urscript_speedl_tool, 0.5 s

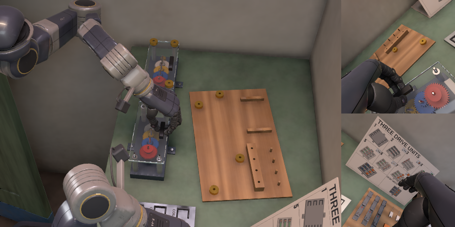R 3 861 395, 0 100 0, 100 0 -9, 96, tips 15 -12 123, 21 106 124, 4 106 125, -13 107 122, -28 104 102. L -8 1067 834, -4 100 0, -99 -4 14, 9, tips 16 -34 125, 23 -59 125, 6 -58 125, -10 -42 56, -22 -42 51. Base. Camera 1166, 1 77 64, 100 -1 0

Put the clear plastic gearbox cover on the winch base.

speedl(in_tool([0.000, 0.000, 0.000, 0.00, 0.00, 0.00]), a=5) # right
rq_move(0) # right
set_thumb([0.000, 0.000, 0.000]) # right
set_index([0.000, 0.000, 0.000]) # right
set_middle([0.000, 0.000, 0.000]) # right
set_ring([0.000, 0.000, 0.000]) # right
set_little([0.000, 0.000, 0.000]) # right
speedl(in_tool([0.000, 0.000, 0.000, 0.00, 0.00, 0.00]), a=5) # left
rq_move(193) # left
set_thumb([-0.001, 0.011, 0.000]) # left
set_index([0.001, -0.015, 0.001]) # left
set_middle([0.000, -0.015, 0.001]) # left
set_ring([0.001, 0.004, 0.012]) # left
set_little([0.000, 0.004, 0.007]) # left
set_base([0.000, 0.000, 0.000])
